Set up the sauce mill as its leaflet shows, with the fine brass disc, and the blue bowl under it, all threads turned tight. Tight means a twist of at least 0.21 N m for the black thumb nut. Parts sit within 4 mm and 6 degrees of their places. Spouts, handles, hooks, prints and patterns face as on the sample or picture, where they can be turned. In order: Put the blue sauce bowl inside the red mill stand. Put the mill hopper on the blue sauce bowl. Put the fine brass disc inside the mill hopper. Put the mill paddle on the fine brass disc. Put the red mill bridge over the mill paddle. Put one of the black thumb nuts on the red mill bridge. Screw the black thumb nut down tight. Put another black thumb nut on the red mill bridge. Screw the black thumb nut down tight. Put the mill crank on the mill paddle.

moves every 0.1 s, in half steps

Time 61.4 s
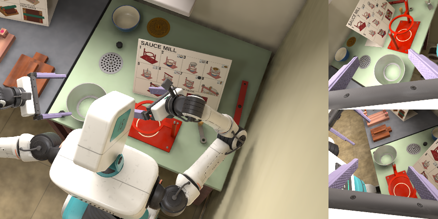C569 R482815383434567535567530568128e566834358 L417835395569565531517528405128e326845348

hold
hold
L500500504
L501498513497496501500
L502498520494494504500e499484534
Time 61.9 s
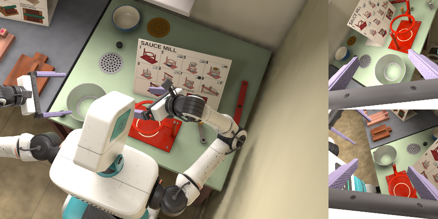C569 R482815383434567535567530568128e566834358 L417834397568566532519526405128e326844349

L504496528492492503500e501480544
L506496537490490504500e503476555
L509496545490488504500e507470561
L513498551489486506500e512470570
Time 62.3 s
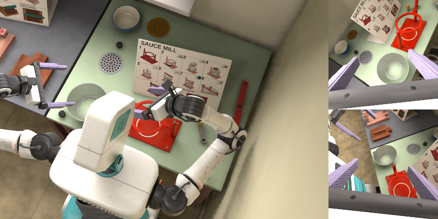C569 R482816383434567535567530568128e566834358 L419834406563571532525520405128e326839361

L520498556487482505500e517468577
L526496561487480505500e526466583
L534498564487478505500
L543500568487478505500
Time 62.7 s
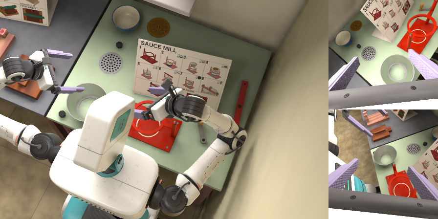C569 R482815383434567535567530568128e566834358 L425833419555577532538511408128e332831379

L552504567490476504500
L557506565490474504500
L563508561490474502500
L567512557492474503500
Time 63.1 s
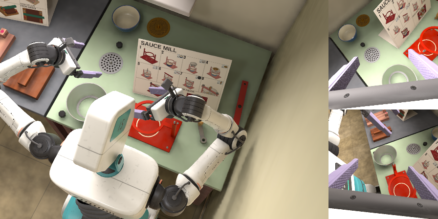C569 R482815383434567535567530568128e566834358 L438835433547581535555504416128e345825399

L572514550493474501500
L573514542495476502500e579490564
L572516535496476500500e581494556
L570516530498478499500e573494544
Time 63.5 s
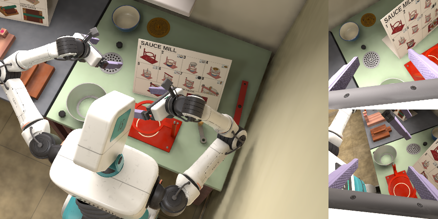C569 R482815383434567535567530568128e566834358 L454838442538584538569501428128e363822413

L566516524498480499500e571496537
L558516518498482499500e566500530
L549514512501486498500e553504523
L540510508501490498500e543504516
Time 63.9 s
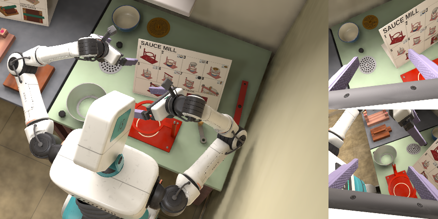C569 R482815383434567535567530568128e566834358 L466841445534584542577500437128e377822419

L531508504501492498500
L521506502501494498500
hold
hold
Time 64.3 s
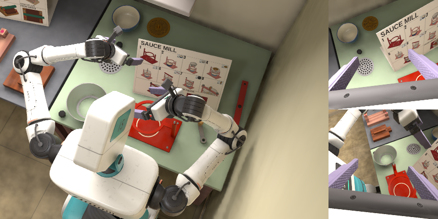C569 R482815383434567535567530568128e566834358 L470843446533584543580500440128e382822421

hold
hold
B499500501
B493500508
L500500500 B481500521
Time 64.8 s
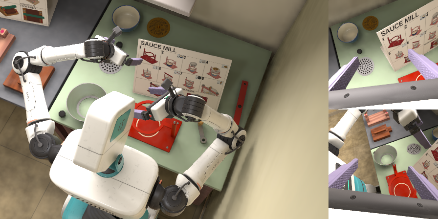C569 R481816383434567534566530569128e566834358 L469843445533584544580500440128e381822419

B467499537
L495496496 B455498551
R497498497 B446497560
B441496566
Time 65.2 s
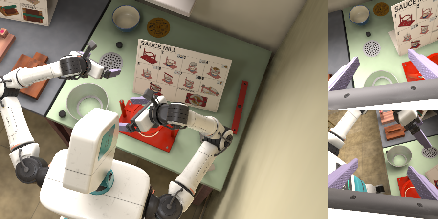C569 R465815369430567524556530577128e552834356 L444843429526584548588500452128e360822391

L499498497 B439496569
B440496568
R500500500 B444497563
B452497554
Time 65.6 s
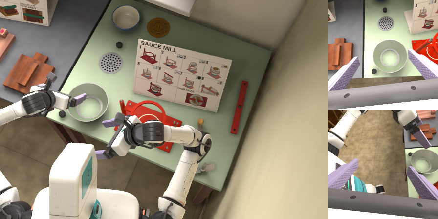C569 R445815345426567510539530587128e534834350 L412842399516584552596500471128e338822345

B463498543
B476499529
L502504505 B489500514
R502502505 L504504506 B498500509
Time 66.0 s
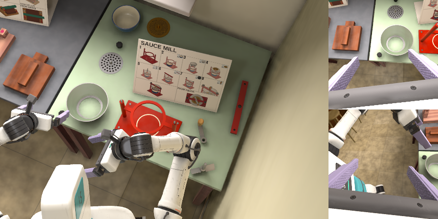C569 R438815332426567503531530590128e525834347 L400842384511583554598500480128e332822323

B501500519
L498500499 B501500536
B500500552
B500500562
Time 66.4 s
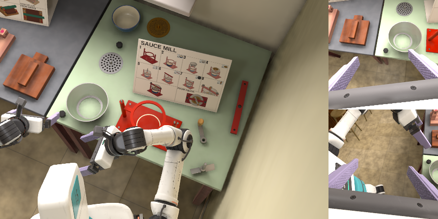C569 R431815333426567496521530593128e517834355 L388842380505584554599500490128e326822313

R498500499 B500500567
L500500500 B499500567
L498500499 B499500563
B500500554
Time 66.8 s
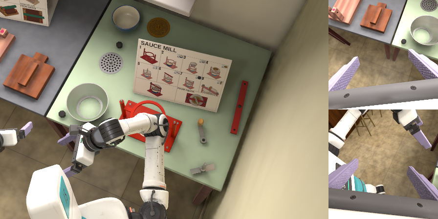C569 R416815328428567481503530595128e496834367 L365842366495584554600500510128e317822288

L502500501 B500500541
B500500525
L504500502 B502500509
R504500502 B510500499
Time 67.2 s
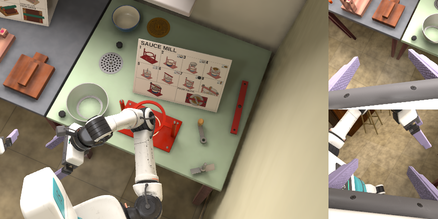C569 R410815326430567475494530595128e486834371 L356842359490584554598500518128e315822277

B522500494
L498502506 B536500492
B547500491
B556500490
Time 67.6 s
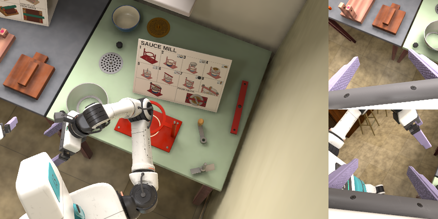C569 R406815339429567477497530595128e483834383 L353842374491584554599500516128e310822293

B560500489
B561499488
B559499489
B553499490
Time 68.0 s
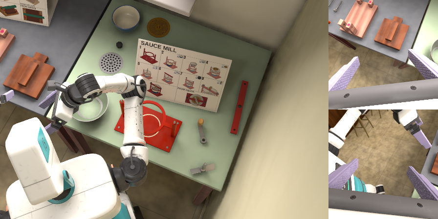C569 R398816365429567479500530595128e477834406 L346842401493584554599500513128e301822322

B543500491
B531500493
B518500497
B506500498
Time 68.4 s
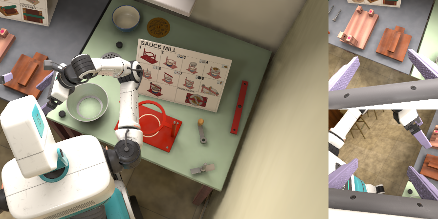C569 R394816380428567480502530595128e473834418 L343843417494584554599500511128e296822338

B501500493
B501500484
B503500474
L501502503 B505500464
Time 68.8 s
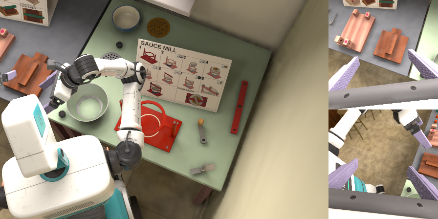C569 R397815381428567483506530595128e478834417 L347842421497584555600500506128e297822344

B507500456
L502500501 B508499448
R502500501 B508499441
L504500502 B509500434
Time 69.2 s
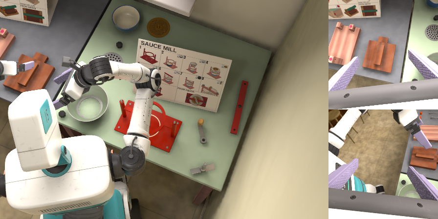C569 R408815387426567495521530593128e493834410 L365843434505584554600500491128e304822366

B510500429
B510499425
B511499422
B511499420
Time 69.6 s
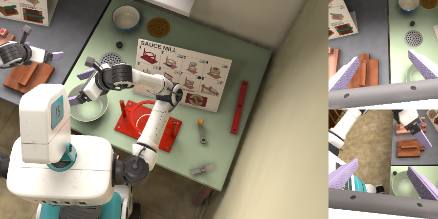C569 R425815392427567512541530586128e513834396 L394842448517584552595500469128e319822396

B511499419
R500500500 B511499420
B511499422
B510499424
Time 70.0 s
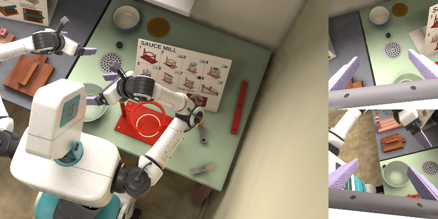C569 R445815394431567529560530574128e531834376 L428842455529584546585500447128e342822423

B509500428
B509500433
B508500439
B507499446
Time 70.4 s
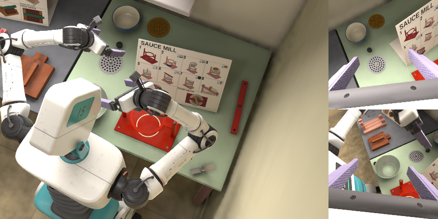C569 R461815391439567542574530560128e541834356 L456843455538584539572500431128e366822441

B506499454
L498498499 B506500462
L497500501 B504500471
B503500480
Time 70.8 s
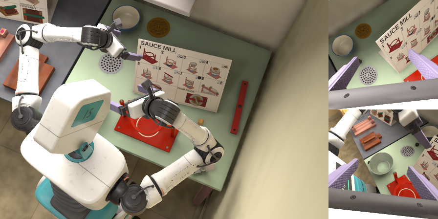C569 R470815388444567549581530550128e546834343 L473842452542584534563500422128e382822449

R497500501 L498500499 B501500490
L497500501
hold
hold
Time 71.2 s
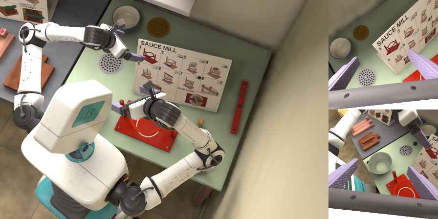C569 R471815388445567550582530549128e546834342 L475842452543584534562500421128e384822450

hold
L491500485501504503460
L479504474502508505460
L467524486503510508460
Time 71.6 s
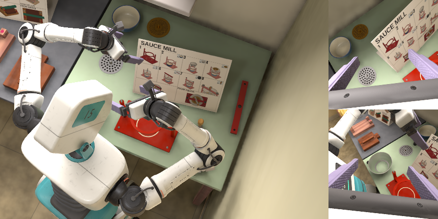C569 R471815388445567550582530549128e546834342 L473843449542584533560502420128e382822450

L462550508504514510500
L466570535503516512460
L471580557503516512460
L478580569503516512460
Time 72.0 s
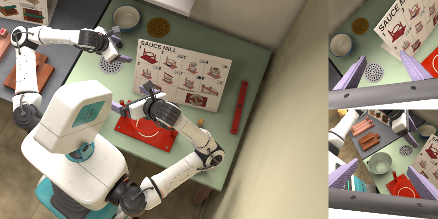C569 R471815388445567550582530549128e546834342 L466856455539587531550509414088e373830450

L482578573503518512460
L485574576503518512460
L486572579503516512500
L487570581504516510500
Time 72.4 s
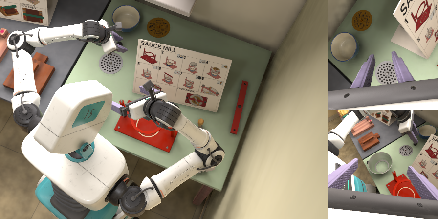C569 R471815388445567550582530549128e546834342 L462873472535589528537515408044e368837449

L491568583504518510500
L494562586504518510500
L498558588504518510500
L501550590502518510500
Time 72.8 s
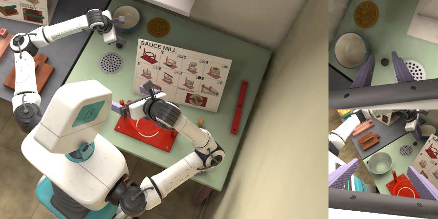C569 R471815388445567550582530549128e546834342 L461887490531592526523519405044e370841449

L506538587502516510500
L509522571504512506500
L508510547503508503500
L506500522
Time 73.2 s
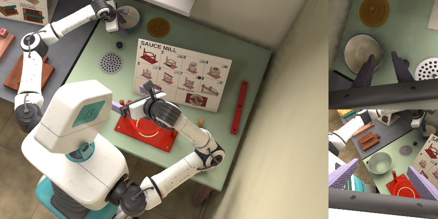C569 R471815388445567550582530549128e546834342 L462893506528593524512521403044e380842450

L504498506
L502498501502500501500
hold
L502502501
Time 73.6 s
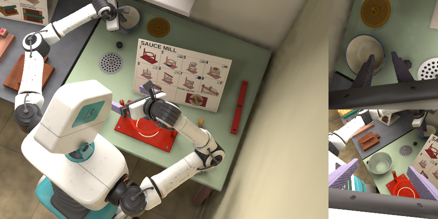C569 R471815388445567550582530549128e546834342 L462893507528593524512522403044e381842450

L505516504
L508534508
L509542508
L511540509
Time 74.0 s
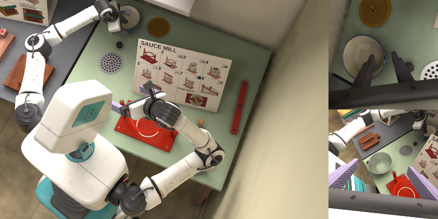C569 R471815388445567550582530549128e546834342 L464899508528593524512522403044e382844450

L509532508
L506524507503500499500
L503514503
hold
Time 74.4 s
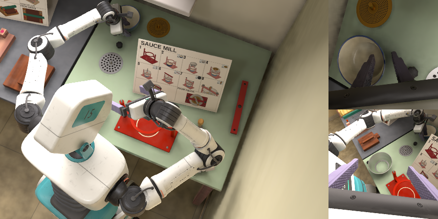C569 R471815388445567550582530549128e546834342 L465905509528593525512523403044e384846450

hold
L500500500500500500460
L500500500500500500460
L500500500500500500460
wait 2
L500500500500500500474
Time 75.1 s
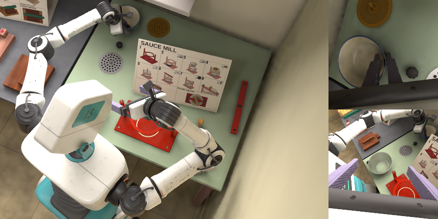C569 R471815388445567550582530549128e546834342 L465905509528593525512523403006e384846450

hold
hold
hold
hold
L501480498
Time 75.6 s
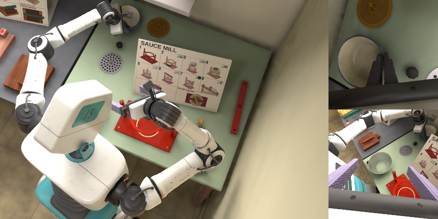C569 R471815388445567550582530549128e546834342 L465904509528593525512523403005e384846450

L499462493
L498450480500500500500
L492450462
L489444443
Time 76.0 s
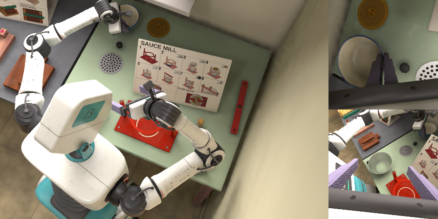C569 R471815388445567550582530549128e546834342 L464894503528593525512522403005e381843450

L487438429e455472498
L484436424
L485436422
L487436423
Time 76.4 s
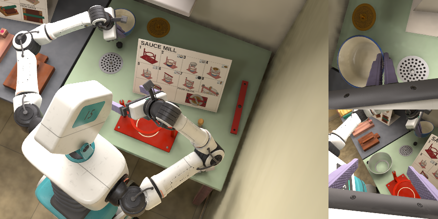C569 R471815388445567550582530549128e546834342 L461881487528593525512523403005e373838450

L485438422
L485436422
L485436422
L485438422
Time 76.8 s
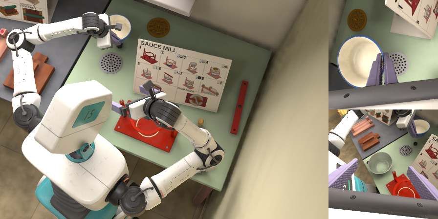C569 R471815388445567550582530549128e546834342 L457867470528593525512522403005e369833449

L485436422
L485436422
L487436423
L487438423
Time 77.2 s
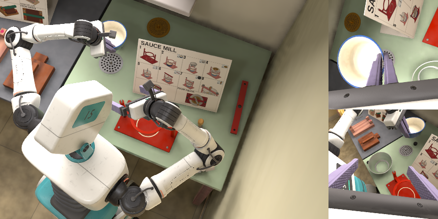C569 R471815388445567550582530549128e546834342 L454854453528593525512522403005e369827449

L487442427e502450494
L491454444e496442490
L492468462e494454489
L497484481e496478494
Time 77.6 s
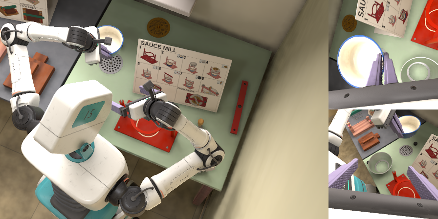C569 R471816388445567550582530549128e546834342 L452846443528593525512522403005e369817447

Le499492497
hold
hold
hold
B497500494
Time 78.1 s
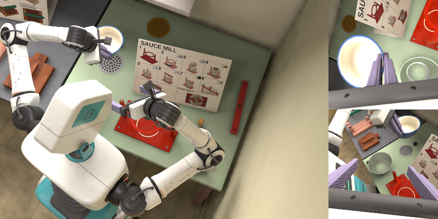C569 R471815388445567550582530549128e546834342 L452845442528593524512522403005e369816447

B491500483
L499498497 B483500471
L500496496 B477501460
B472502449
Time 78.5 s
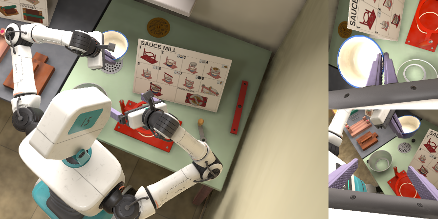C569 R472815379449567554585530542128e543834327 L457846435530593522504522402005e374816446

R501500498 L501498498503500499500 B467502440
B463502433
L501498498 B460502428
L500498500 B458503424
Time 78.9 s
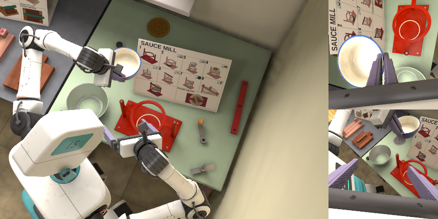C569 R471816357461567563592530525128e530834292 L467846415534593516485522404005e388816442

B457503423
B457503423
B459503425
B461503429
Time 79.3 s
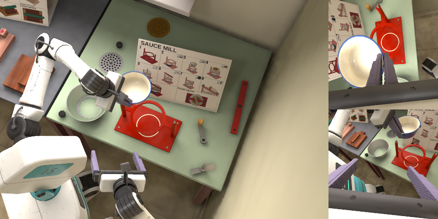C569 R463815332477567571595530503128e506834256 L474845389537593508463522410005e403816434

B465502436
B469502444
B474501453
B480501463
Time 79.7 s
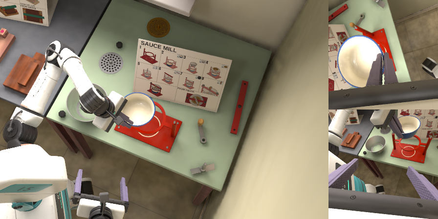C569 R454815316490567574594530486128e483834232 L474845370538593501448523418005e413816426

L499498502 B486500474
R501500503 B493500486
L498500504 B494500501
B484500518
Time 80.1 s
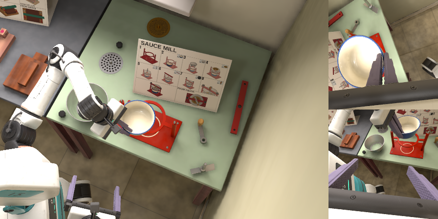C569 R451815311493567574594530482128e475834227 L473846364538593500444523420005e414816423

B469499534
R491498501 B459499543
L494494500 B460499541
B471499529
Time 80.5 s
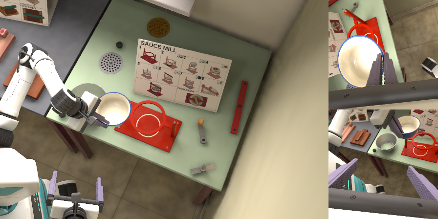C569 R433815317485567573595530492128e468834235 L449845372538592504453523414005e385816424

B488499512
L507502499
hold
hold
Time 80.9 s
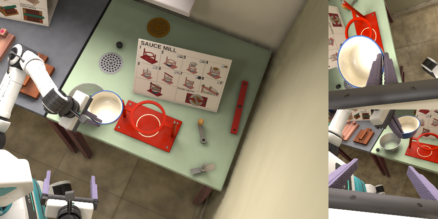C569 R431816317483567572595530494128e466834237 L446846373537593505455522414005e379816423

hold
hold
hold
L481504503501498498500
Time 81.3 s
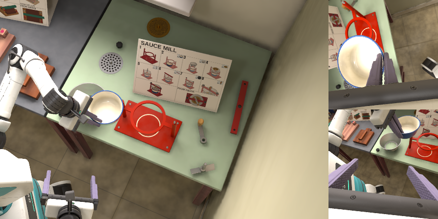C569 R431816317483567572595530494128e467834237 L446846373537593504455522414005e379816423

L464512504501496498500
L466540492500492500500
L482568475502492501500
L500586463502492501500
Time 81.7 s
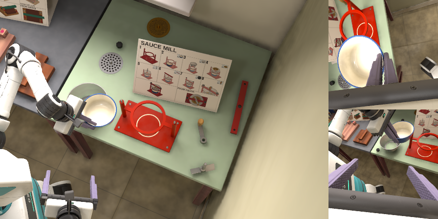C569 R431815317483567572595530494128e466834237 L440854371538592507459523411005e376819425

L514590456500490500500
L524592454501490498500
L531590452501490498500e560524476
L537588455501490498500e562526472
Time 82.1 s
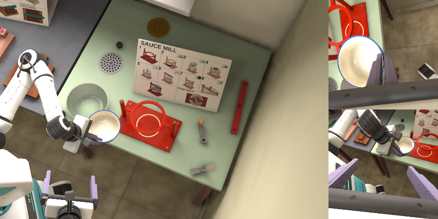C569 R431816317483567572595530494128e466834237 L444875361537592510466523409005e388825421

L541586459501490498500e565534464
L550582463501490498500e560536465
L554576469501490498500
L548556479501492498500
